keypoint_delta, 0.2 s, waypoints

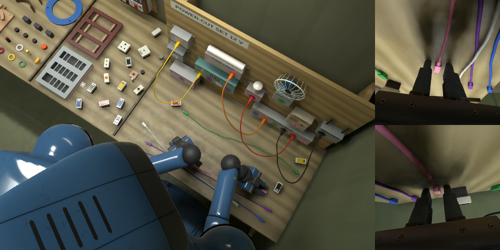R 299 1510 148, 65 65 -38, 50 0 87, 24. L -67 1511 351, -31 86 40, -80 0 -60, 24. Base. Camera 1530, -1 96 27, 100 1 0

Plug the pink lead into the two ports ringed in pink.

R500499500512501521488500479 L500500499519501515481500486
